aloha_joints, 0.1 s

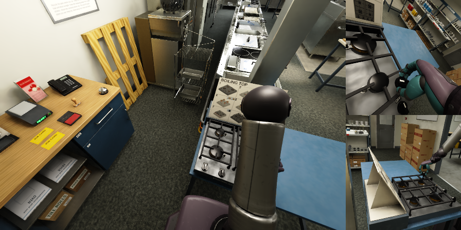R joints -12 47 -36 123 6 -10 41, 447 -194 145, -1 0 -100, 57 -82 -1, 28, tips 15 24 124, 24 66 125, 6 68 125, -10 43 56, -22 41 51. Torso joints 823. Base. Camera 16 181 886, 62 23 -75, 35 -94 0
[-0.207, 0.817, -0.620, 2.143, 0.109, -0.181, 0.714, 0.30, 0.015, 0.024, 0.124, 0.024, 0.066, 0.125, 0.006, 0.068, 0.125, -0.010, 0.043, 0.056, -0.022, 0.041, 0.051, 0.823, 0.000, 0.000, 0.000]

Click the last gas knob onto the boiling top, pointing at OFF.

[-0.437, 0.884, -0.766, 2.170, 0.319, -0.042, 0.831, 0.14, 0.017, 0.048, 0.117, 0.022, 0.054, 0.121, 0.005, 0.056, 0.121, -0.010, 0.042, 0.057, -0.022, 0.041, 0.051, 0.823, 0.000, 0.000, 0.000]
